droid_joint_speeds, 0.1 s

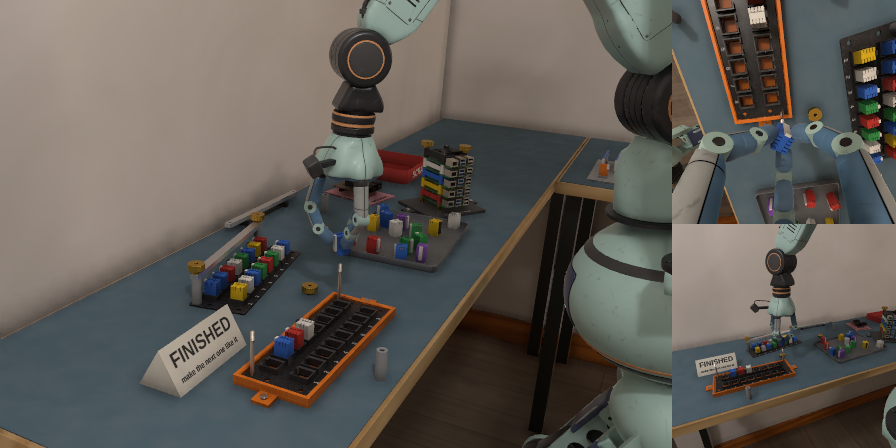R joints -33 23 115 -5 32 74, 360 253 112, 3 5 -100, 81 -59 -1, 18, tips 0 -16 146, 15 8 146, -15 9 146. Torso joints 275. Base. Camera -42 1105 465, 41 -85 -34, -89 -45 5

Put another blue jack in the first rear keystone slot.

[-0.55, 0.35, -0.57, -0.28, 0.29, 1.94, 0.98, 0.000, 0.000, 0.000, 0.000, 0.000, 0.000, 0.000, 0.000, 0.000, 0.000, 0.000, 0.000, 0.00]
